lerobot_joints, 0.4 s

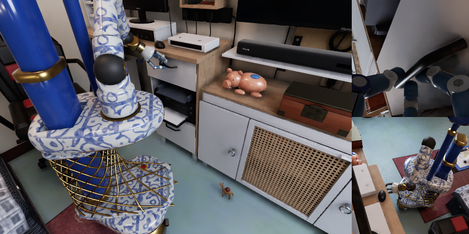R joints -92 34 -2 113 -66 55 108, 259 448 785, 75 3 -66, 54 54 65, 11, tips 0 -16 147, 13 8 147, -8 5 147. Torso joints 384. Camera 258 -631 1200, 4 80 -60, 100 -8 -5
{"j1.pos": -91.9, "j2.pos": 33.5, "j3.pos": -2.4, "j4.pos": 113.2, "j5.pos": -66.2, "j6.pos": 54.5, "j7.pos": 108.1, "grip.pos": 8, "thumb_x.pos": 0.0, "thumb_y.pos": -16.3, "thumb_z.pos": 146.8, "index_x.pos": 13.3, "index_y.pos": 7.7, "index_z.pos": 146.7, "middle_x.pos": -7.9, "middle_y.pos": 5.4, "middle_z.pos": 147.4, "t1.pos": 384.3}

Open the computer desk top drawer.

{"j1.pos": -82.8, "j2.pos": 33.2, "j3.pos": 10.0, "j4.pos": 114.9, "j5.pos": -71.0, "j6.pos": 60.1, "j7.pos": 112.0, "grip.pos": 0, "thumb_x.pos": 0.0, "thumb_y.pos": 1.9, "thumb_z.pos": 137.9, "index_x.pos": -7.4, "index_y.pos": -4.7, "index_z.pos": 134.0, "middle_x.pos": 9.1, "middle_y.pos": -6.6, "middle_z.pos": 133.4, "t1.pos": 384.6}
